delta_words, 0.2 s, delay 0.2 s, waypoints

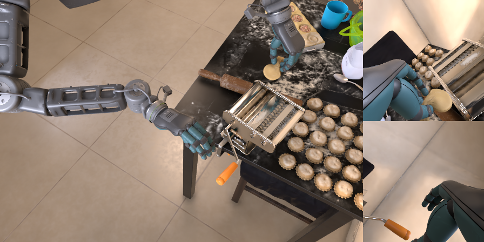R 50 730 380, 56 63 -53, 47 -77 -42, 70, tips 15 4 124, 21 89 125, 4 89 125, -13 90 121. L 294 703 649, 0 100 0, -66 -1 75, 12, tips 16 -28 124, 20 -63 124, 4 -48 126, -13 -47 122. Base. Camera 886, 0 84 54, 100 0 0

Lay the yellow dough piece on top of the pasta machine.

R right 1 near 1 tipaway 0 close 1t500500499i500500500m500500500r500500500 L left 14 up 10 near 95 tipnear 1 close 11t499495499i500500500m501504499r500500500 B500500500
